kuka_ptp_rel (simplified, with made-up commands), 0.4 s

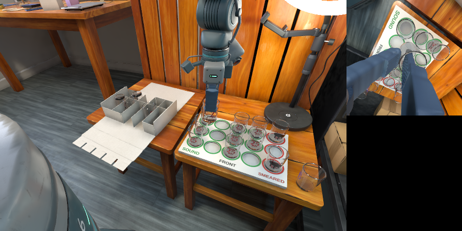R joints -24 56 100 -1 26 63, 526 218 578, -3 -2 -100, 61 79 -4, 8. Torso joints 32. Base. Camera 249 -139 901, 31 72 -62, 90 -44 -7

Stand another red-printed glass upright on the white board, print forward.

PTP_REL {A1 10.78, A2 0.19, A3 2.70, A4 -0.67, A5 -8.42, A6 30.32}
GRIP(5.9)
